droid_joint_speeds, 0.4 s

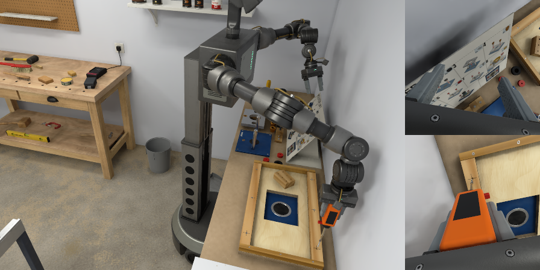R joints 97 36 -128 50 -65 27 8, 625 -487 242, 0 3 -100, -99 -17 0, 42. L joints 95 59 -84 139 -72 -11 -49, 458 255 370, 39 -31 -87, -62 -78 0, 80. Torso joints 930. Base. Camera 482 -1335 1064, -32 76 -56, 91 41 2

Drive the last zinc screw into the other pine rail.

[-0.22, -0.03, 0.22, -0.20, -0.04, -0.11, -0.15, 0.71, -0.01, 0.00, -0.01, 0.00, 0.01, -0.02, -0.01, 0.28, 0.006, 0.000, 0.000, 0.000]
